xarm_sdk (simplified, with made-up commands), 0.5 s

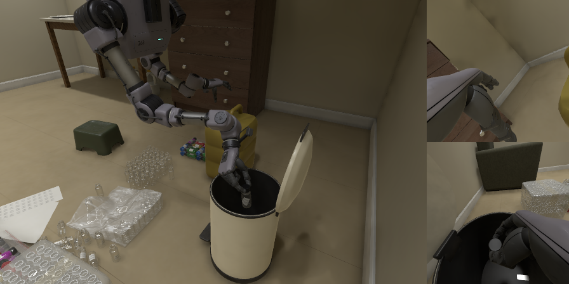R 610 -234 352, 65 -7 -76, -24 -97 -11, 12, tips 15 28 124, 22 65 125, 5 45 62, -12 42 56, -28 40 51. L 207 441 406, 20 49 -85, -49 -70 -52, 96, tips 15 12 123, 26 -105 124, 5 -106 125, -16 -106 122, -40 -102 103. Base. Camera 806 -847 896, -40 77 -50, 89 46 0
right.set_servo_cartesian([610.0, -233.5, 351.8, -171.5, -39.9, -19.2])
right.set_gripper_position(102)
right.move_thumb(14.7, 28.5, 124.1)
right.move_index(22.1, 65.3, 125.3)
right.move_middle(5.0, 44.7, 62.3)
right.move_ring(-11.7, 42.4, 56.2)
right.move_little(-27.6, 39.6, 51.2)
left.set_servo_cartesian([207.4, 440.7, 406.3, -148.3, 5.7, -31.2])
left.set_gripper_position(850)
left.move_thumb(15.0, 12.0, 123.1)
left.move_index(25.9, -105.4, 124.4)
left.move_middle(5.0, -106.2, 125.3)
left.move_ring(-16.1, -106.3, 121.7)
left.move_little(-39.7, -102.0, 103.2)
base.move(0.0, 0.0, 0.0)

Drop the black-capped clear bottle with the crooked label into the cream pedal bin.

right.set_servo_cartesian([608.9, -235.2, 331.9, -171.6, -39.9, -19.7])
right.set_gripper_position(0)
right.move_thumb(17.8, 45.6, 119.0)
right.move_index(20.2, 48.0, 119.5)
right.move_middle(5.0, 44.7, 62.2)
right.move_ring(-11.6, 42.0, 56.5)
right.move_little(-27.4, 39.7, 51.1)
left.set_servo_cartesian([207.9, 440.8, 406.3, -148.3, 5.7, -31.2])
base.move(0.0, -0.1, 0.0)
